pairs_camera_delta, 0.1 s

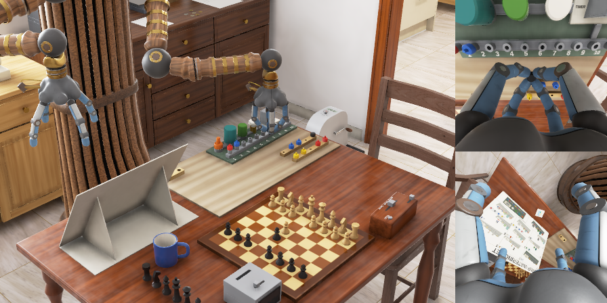R -503 -70 2060, 0 87 50, 70 -36 62, 195, tips 0 -110 179, 109 0 179, 0 109 179, -109 0 179. L 164 -89 2577, 2 87 49, -3 -49 87, 15, tips 0 19 176, 18 2 175, -2 -15 175, -16 -2 175. Base. Camera 2042, -1 -87 -49

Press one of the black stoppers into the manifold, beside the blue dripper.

R: position x=+0 y=+0 z=+0 rotation rx=-0.1 ry=+0.0 rz=+0.0 thumb thumb_x=+0 thumb_y=+0 thumb_z=+0 index index_x=+0 index_y=+0 index_z=+0 middle middle_x=+0 middle_y=+0 middle_z=+0 ring ring_x=+0 ring_y=+0 ring_z=+0 | L: position x=-49 y=+8 z=-12 rotation rx=+0.3 ry=-0.3 rz=+0.6 grip=-15 thumb thumb_x=+0 thumb_y=-13 thumb_z=-7 index index_x=-20 index_y=-1 index_z=-12 middle middle_x=+1 middle_y=+19 middle_z=-12 ring ring_x=+18 ring_y=+1 ring_z=-11 | base forward=+0 left=+0 turn_left=+0.0
